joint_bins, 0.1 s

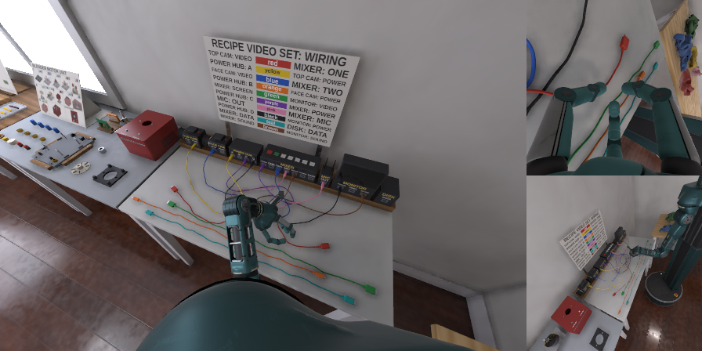R joints 7 9 109 -38 -98 158, 357 -192 58, -50 -55 -66, -86 34 37, 28, tips 0 -22 152, 19 11 152, -19 11 152. Torso joints 693. Base. Head -18 50. Camera 104 -23 734, 61 -20 -76, -30 -95 0

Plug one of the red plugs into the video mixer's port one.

131 121 136 131 134 115 52 128 128 128 128 128 128 128 128 128 128 128 128 128 128 128
